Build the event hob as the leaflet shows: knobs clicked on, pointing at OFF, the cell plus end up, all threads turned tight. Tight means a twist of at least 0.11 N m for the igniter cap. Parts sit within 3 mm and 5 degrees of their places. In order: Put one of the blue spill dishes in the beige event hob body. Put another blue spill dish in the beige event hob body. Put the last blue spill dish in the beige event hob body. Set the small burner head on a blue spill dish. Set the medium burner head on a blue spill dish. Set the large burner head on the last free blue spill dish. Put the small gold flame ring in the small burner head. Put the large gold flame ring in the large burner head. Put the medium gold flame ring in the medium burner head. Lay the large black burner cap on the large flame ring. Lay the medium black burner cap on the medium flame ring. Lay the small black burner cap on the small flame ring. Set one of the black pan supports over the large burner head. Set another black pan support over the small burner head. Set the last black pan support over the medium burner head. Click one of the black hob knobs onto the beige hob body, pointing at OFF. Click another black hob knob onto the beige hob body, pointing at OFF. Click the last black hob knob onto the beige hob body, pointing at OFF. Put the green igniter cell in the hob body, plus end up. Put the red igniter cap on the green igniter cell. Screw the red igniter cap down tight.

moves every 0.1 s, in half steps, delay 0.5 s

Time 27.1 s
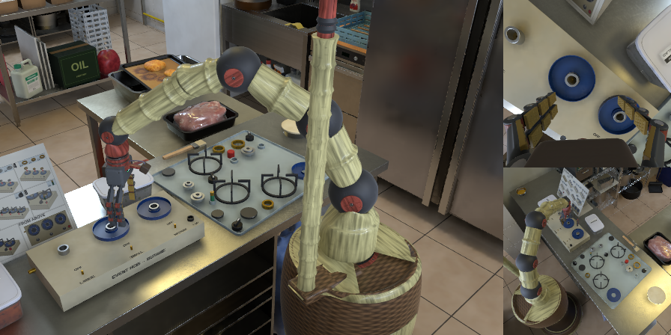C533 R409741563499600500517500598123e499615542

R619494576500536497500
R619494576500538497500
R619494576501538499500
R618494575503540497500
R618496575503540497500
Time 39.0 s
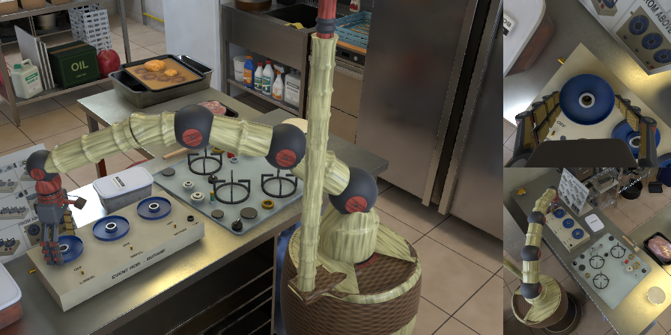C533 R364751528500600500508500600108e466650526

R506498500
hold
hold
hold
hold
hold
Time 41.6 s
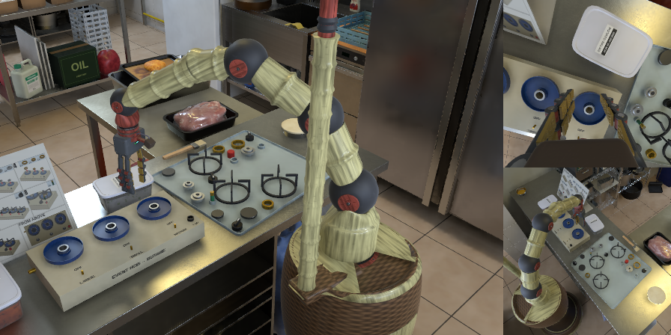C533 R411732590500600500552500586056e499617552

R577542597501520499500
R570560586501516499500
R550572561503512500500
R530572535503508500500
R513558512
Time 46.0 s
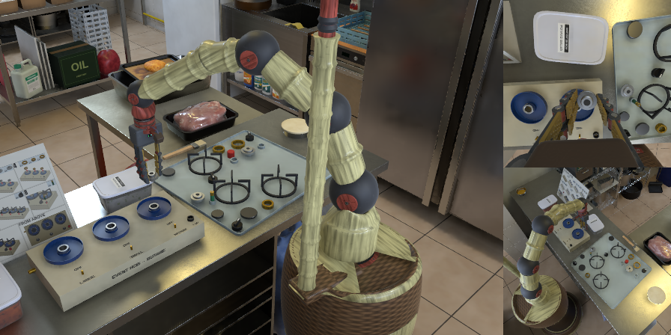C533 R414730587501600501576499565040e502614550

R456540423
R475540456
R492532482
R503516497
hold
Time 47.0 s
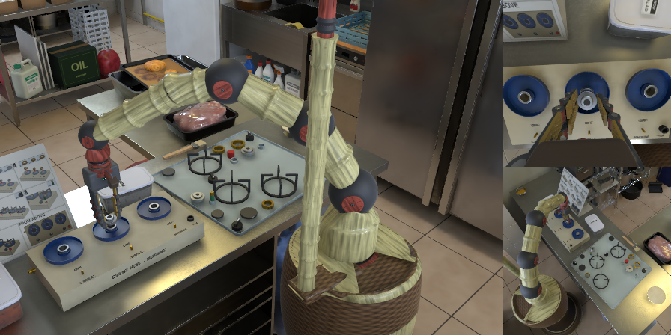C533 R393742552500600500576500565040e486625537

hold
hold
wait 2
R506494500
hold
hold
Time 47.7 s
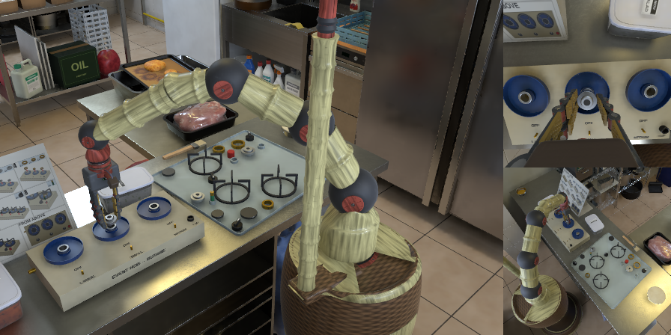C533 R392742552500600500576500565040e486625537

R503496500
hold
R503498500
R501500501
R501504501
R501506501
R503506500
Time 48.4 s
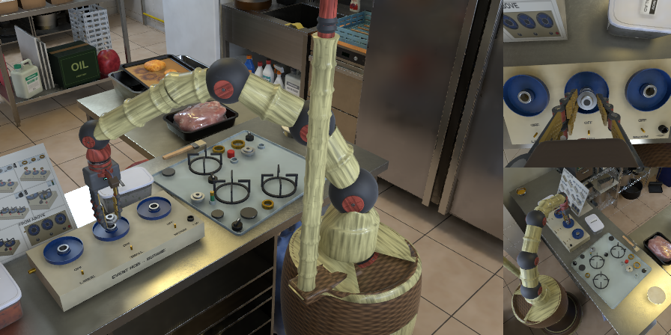C533 R393742552500600500576500565040e486625537

R504506498
R504506498
R504508498
R504508498
R504510498
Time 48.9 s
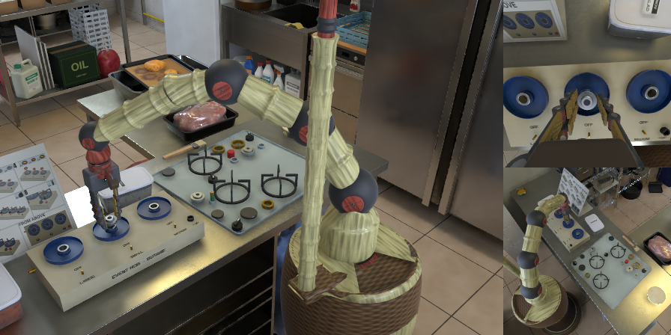C533 R392743553500600500576500565040e486626537

R504504498
hold
hold
R504498498500500500513
R504496498
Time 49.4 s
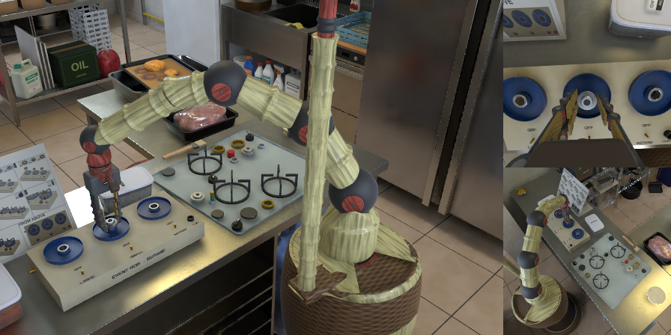C533 R392746553500600500576500565040e485627537

hold
hold
hold
hold
hold
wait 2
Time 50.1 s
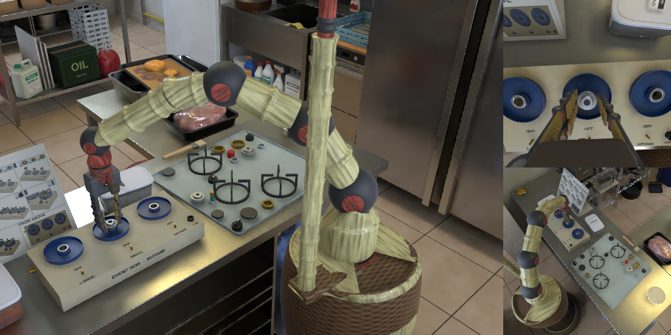C533 R392747553500600500576500565044e485627537

hold
R503478500
R506462502
R512450511499504501500
R528456522500508500511
R550460547500524500500
R575470569500540500500
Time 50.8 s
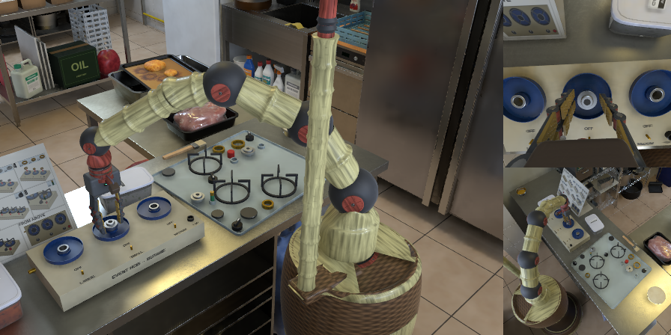C533 R392746553500600500576499565053e485627537

R590478588500560500500
R596484593500572500500
R598490595499582499500
R596494593499588499500
R595498592501590499500
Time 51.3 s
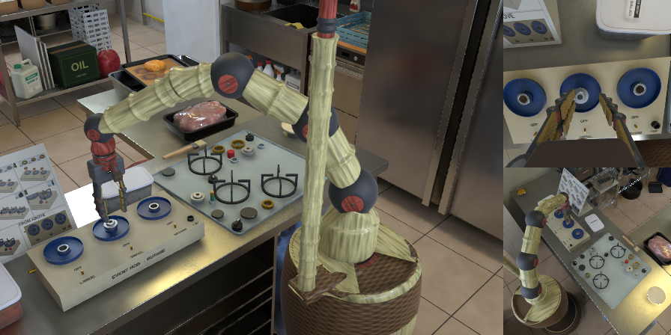C533 R399737559500600500583500556053e494618540

R596502590501590499500
R596510590501588499500
R596518593501586499500
R592538589501580499500
R581554580501570499500
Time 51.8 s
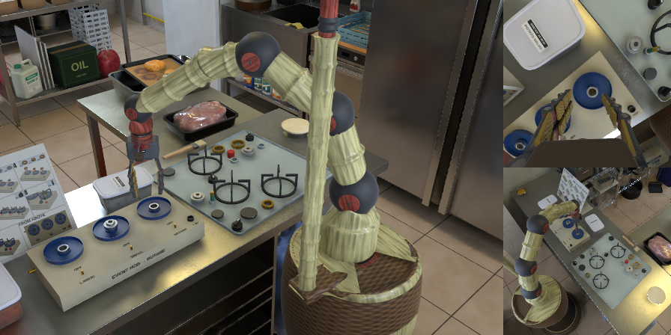C533 R422734583499600499600501493064e508611549

R560568559501552499500
R538570536501534499500
R518556516501518499500
R509538505
R504516498
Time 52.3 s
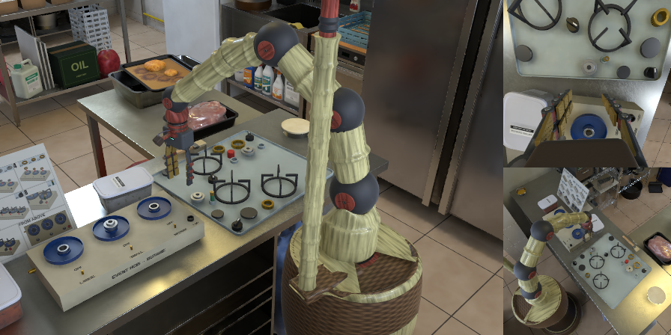C533 R445740606499600500568500427064e517610559

R504504498
hold
hold
hold
hold
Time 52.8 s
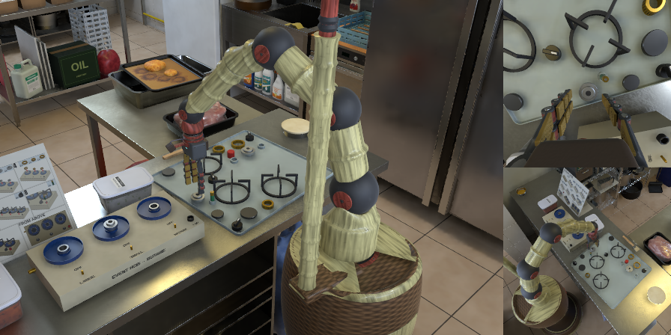C533 R451755613501600500551499414064e514615565

hold
R501496499
hold
hold
hold
R503508497
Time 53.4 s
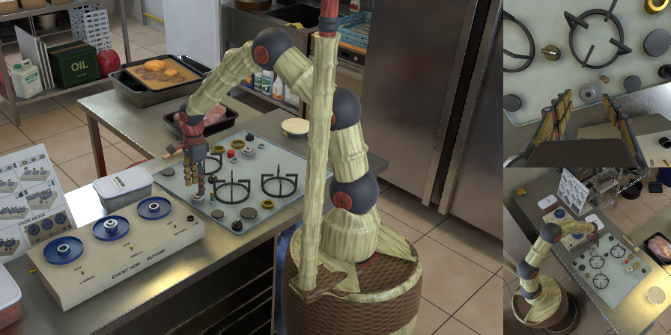C533 R451755613500600500551500414064e514616565

R504518496
R504530496
R503534500501500501476
R503530500
R503518500
R504506498
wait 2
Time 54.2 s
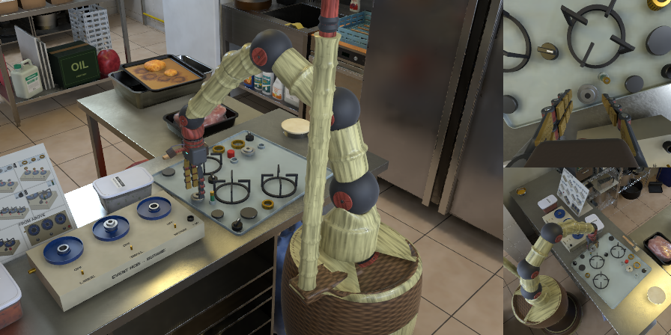C533 R451760613501600500551500414064e512618566

hold
hold
hold
hold
hold
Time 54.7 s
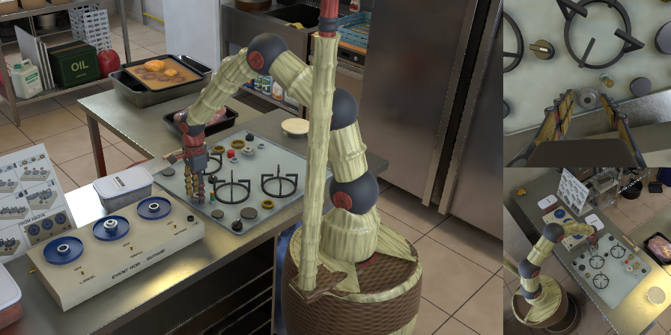C533 R452764612500600501551500414050e511620567

R503478500
R501454499499496501500
R497418495499476501500
R492394485500450500500
R479390473501426499500
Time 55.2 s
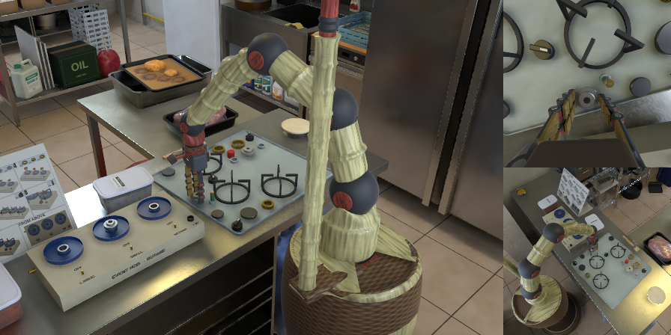C533 R451764613500600500551500414048e511620567

R466404460500412497500
R456430447500406497500
R448450441499404499500
R445470435499404499500
R442482430500406500500
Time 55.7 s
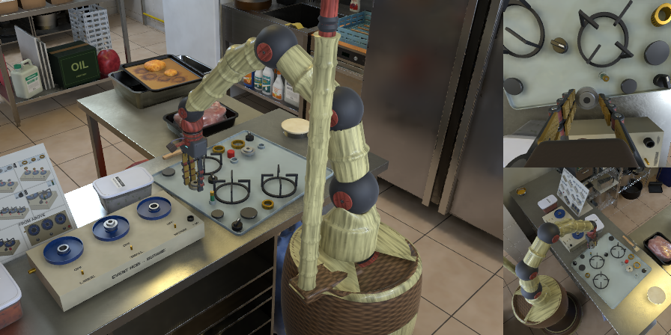C533 R449745610499600501574501433048e517610560

R439496424499406501500
R436504422499408501500
R437516426499420501500
R444524434499438501500
R466530457499464501500
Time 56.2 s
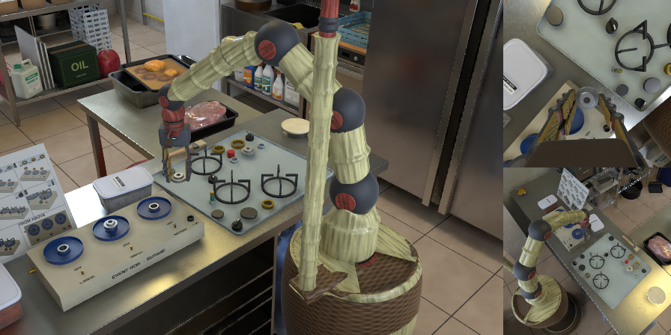C533 R436734595501600501600499509048e514608552

R486528480
R500516494
R504504498
hold
hold
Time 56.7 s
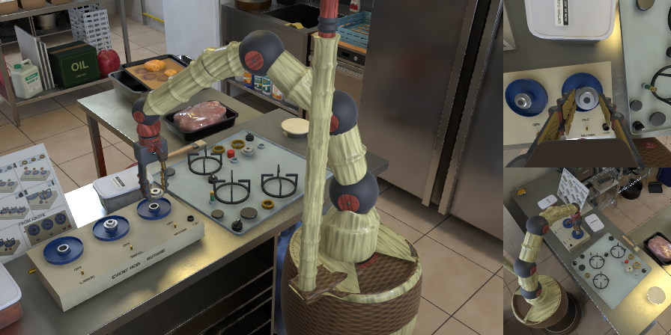C533 R421739578501600500576499565048e505612547

hold
hold
hold
hold
hold
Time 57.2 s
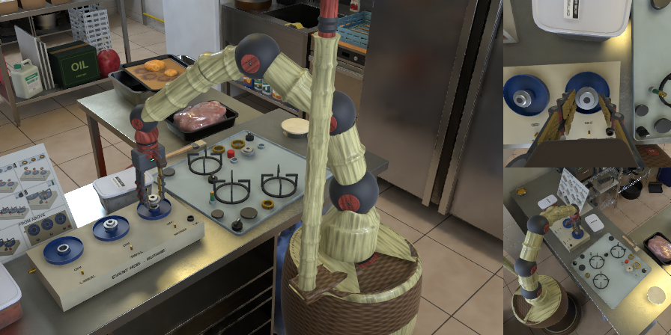C533 R421742577500600500576500565048e504613547

hold
R504498498
R506502500
R506506500
R503506500
R503506500
R503506500
R503506500
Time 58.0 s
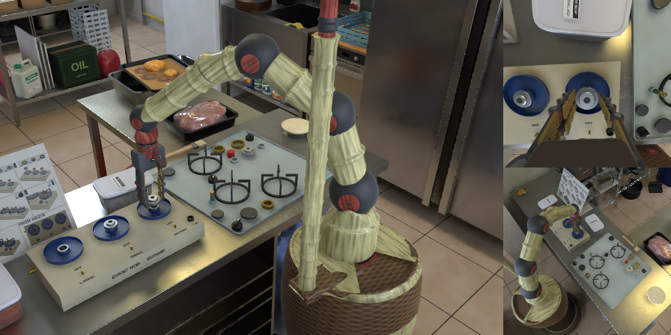C533 R421742577500600500576500565048e504614547

R503506500
R503506500
R504506498
hold
R504502498
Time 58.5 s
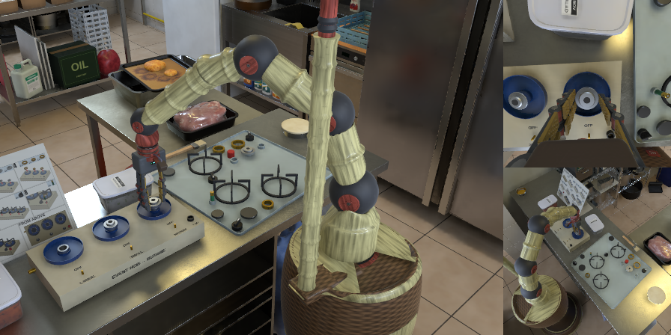C533 R421745578500600500576500565048e503615547

hold
R503496500
hold
hold
hold
hold
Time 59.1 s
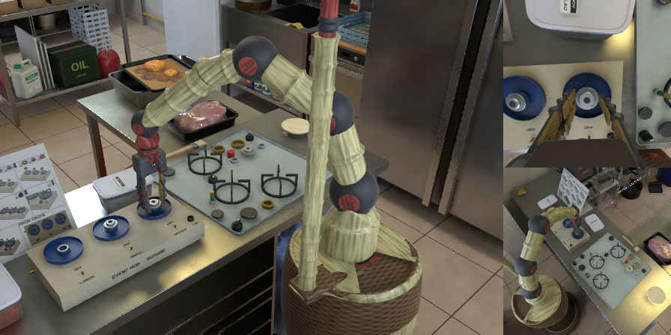C533 R421746578499600500576501565048e502615548

hold
R504496498500500500513
hold
hold
hold
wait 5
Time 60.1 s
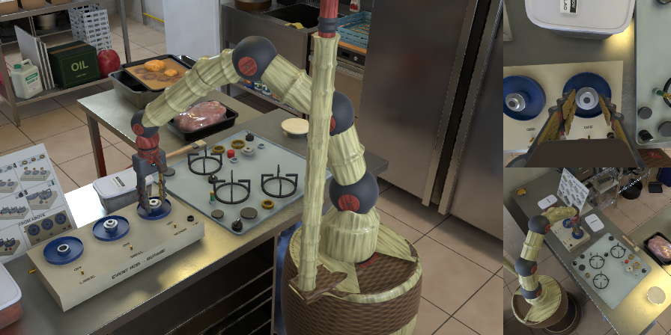C533 R421746578500600500576500565049e502615547

hold
R501478499
R504460501
R511452512
R524458530500500500511
R543466560500498500500
R562474590
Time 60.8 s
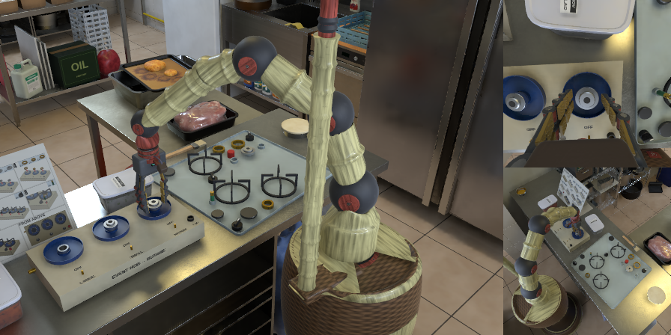C533 R421745577500600500576500565061e503615547

R575480609501496499500
R582484615501496499500
R584488617501496499500
R584490617501496499500
R582492618501494499500
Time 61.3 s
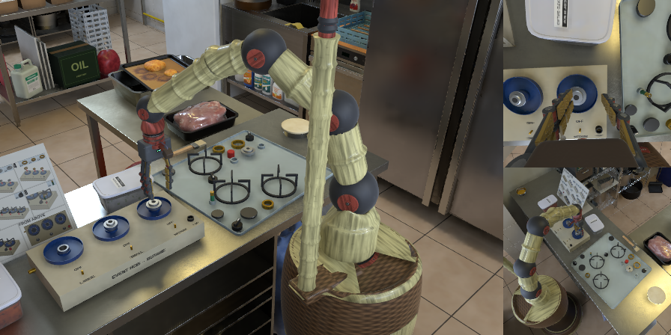C533 R428736589499600500575501566066e510610550

R581494620501494499500
R581496620503494500500
R582498618503494500500
R582498618503492500500
R584502620
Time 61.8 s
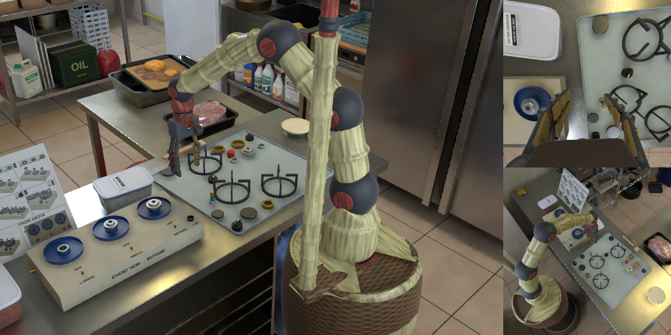C533 R448734618500600499572501569072e519609562

R582506618501494499500
R582510618501494499500
R581516617504494498500
R581524617504494498500
R578536611
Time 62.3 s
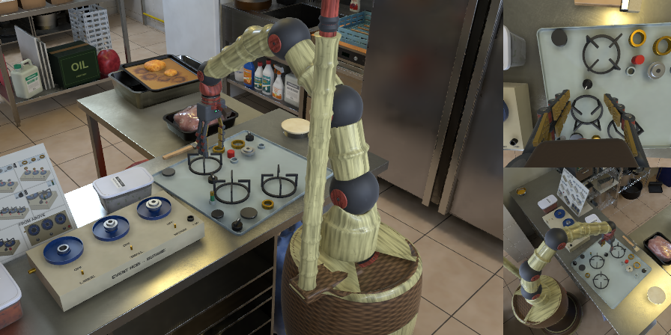C533 R468734649499600499568501573072e526613576

R573548605503496500500
R556562582
R539566556503498500500
R519554527
R508538509
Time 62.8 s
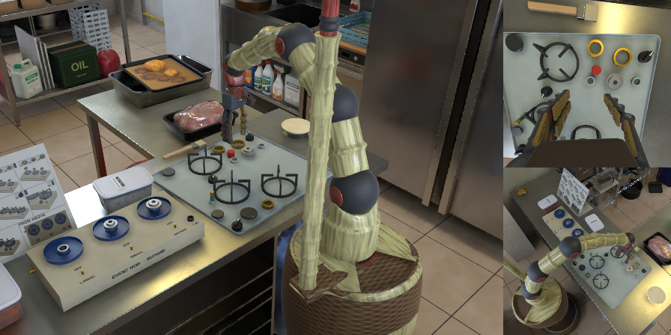C533 R487740678500600499565501576072e531623594

R500518497
hold
hold
hold
hold
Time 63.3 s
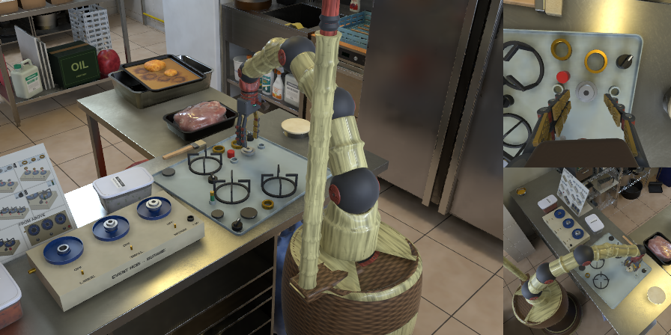C533 R496754692500600499564501577072e533635605

hold
hold
R500496497
hold
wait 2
R497508497
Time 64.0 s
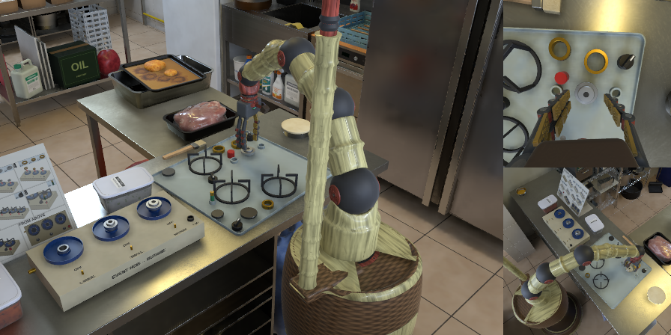C533 R496755691500600500564500577072e533635605

R493520499
R494532498
R499534499500500500476
R503530497
R501520499
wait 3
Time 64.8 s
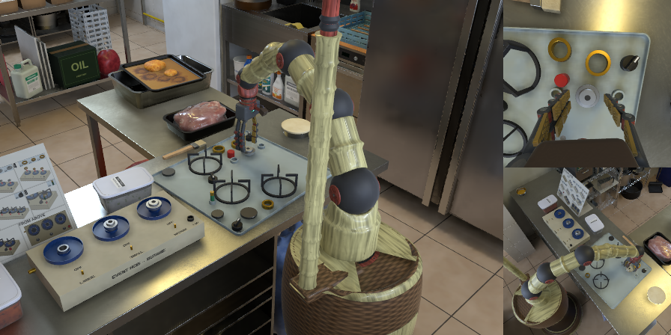C533 R495760692500600500564500577072e532639607

hold
hold
R500478497
R500456494500500500490
R487428481
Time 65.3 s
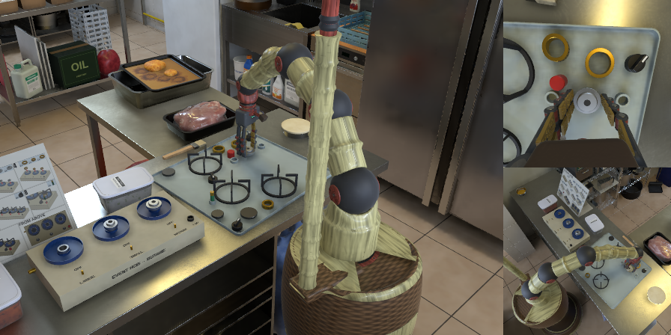C533 R495764692500600500564500577057e531640608

R472412462
R449412437
R431424415499502499500
R420442400
R416454396499504501500
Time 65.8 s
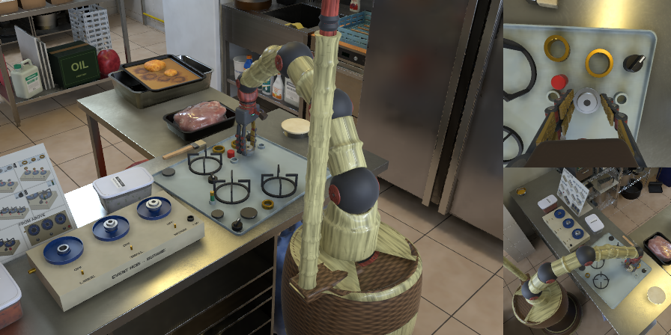C533 R495759691500600500564500577056e532636605

R414466392
R414472392497504500500
R414476392
R413480393497504500500
R414484392
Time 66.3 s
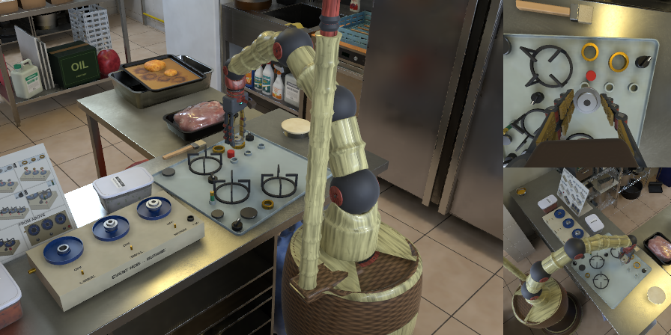C533 R480741673500600501564499577056e527622589

R414486392499504501500
R414488389
R414492389499504501500
R414494392499504501500
R413494393499504501500
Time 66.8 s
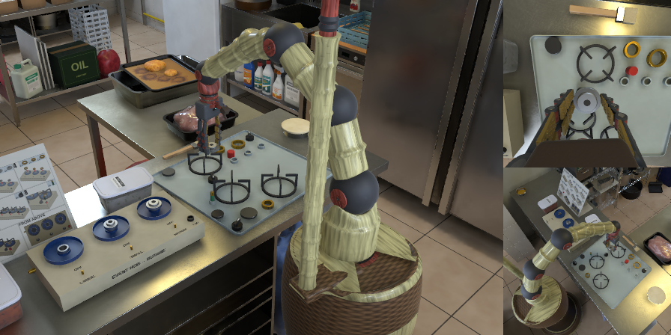C533 R458736646501600500567499574056e519615575

R413494393499504501500
R414496392499504501500
R415496390499504501500
R415496390499504501500
R413496391
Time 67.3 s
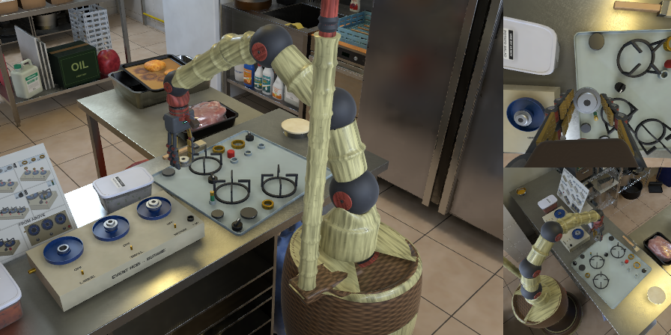C533 R436734618501600501569499572056e510614562

R414498392499504501500
R413496393
R414496392497504503500
R414498392
R414500392499504501500
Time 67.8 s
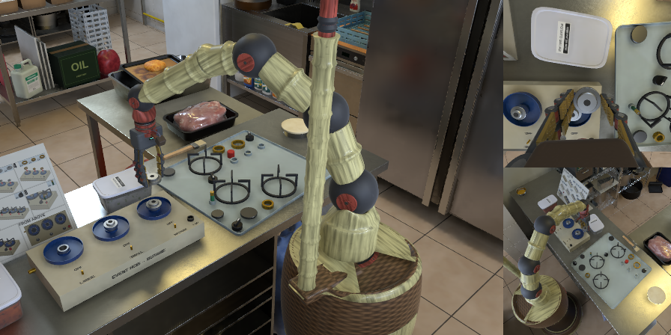C533 R413734590501600501572499569056e499617551

R414500392
R416502393
R417506395500502503500
R420510397
R431514409497502503500
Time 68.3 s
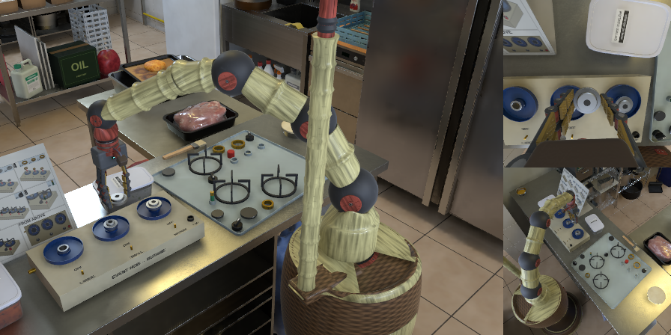C533 R391734563501600500574499567056e485626540

R445518430
R468522458
R484520478
R498510493500500503500
hold
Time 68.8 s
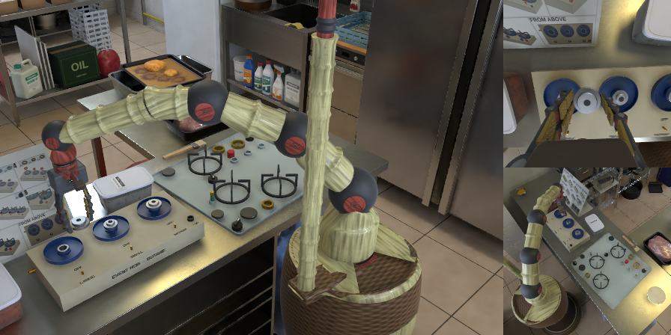C533 R370737536501600501575499566056e471642529

hold
hold
hold
hold
hold
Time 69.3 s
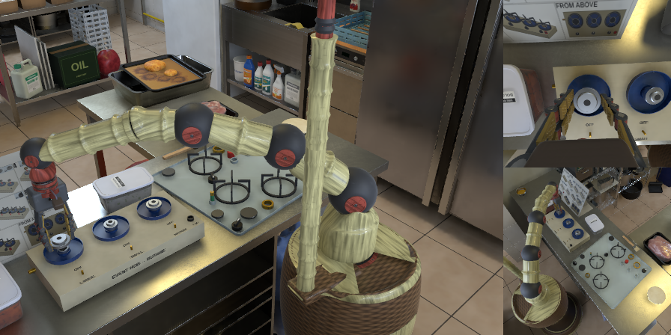C533 R363742528500600500576500565056e467648526

R507494501
R509494502
hold
hold
hold
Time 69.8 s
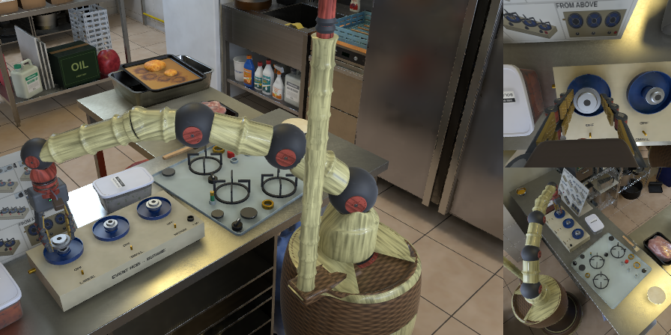C533 R363742528500600500576500566056e467648526

hold
hold
hold
R505496497
R507500495
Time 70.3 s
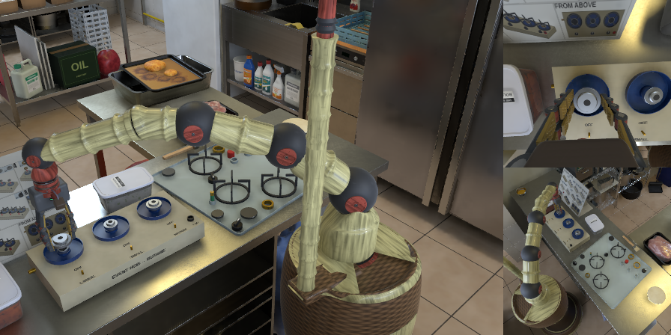C533 R363742528500600500576500565056e467648526

R507504495
R507504498
R506504500
R504504498
R504506498
R504506498
R504508498
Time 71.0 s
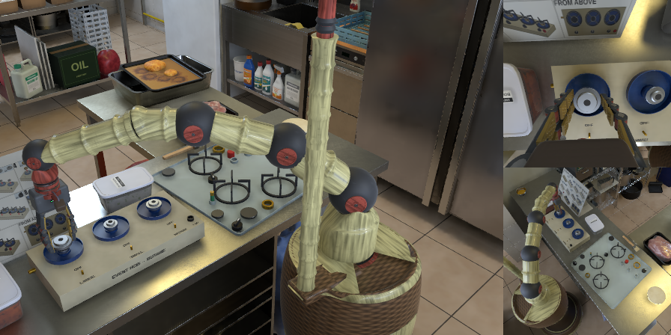C533 R364743528500600500576500565056e467648526

R503506500
R503504500
hold
hold
R506498500500500500513
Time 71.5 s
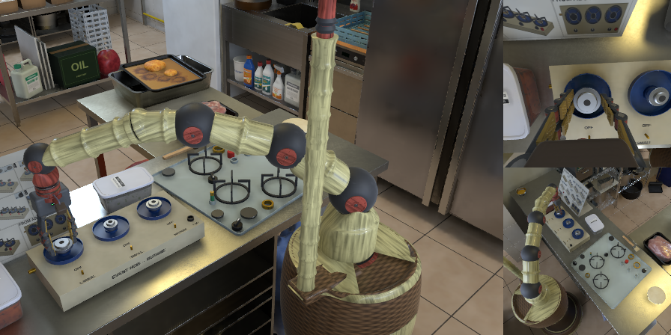C533 R364746528500600500576500565056e467649526

hold
hold
hold
hold
hold
hold
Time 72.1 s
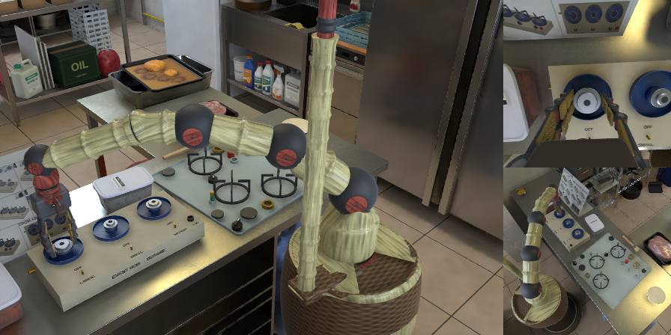C533 R364747528500600500576500565056e466649526

hold
R503478500
R506462500
R514454505
R532460512500500500486
R558466528
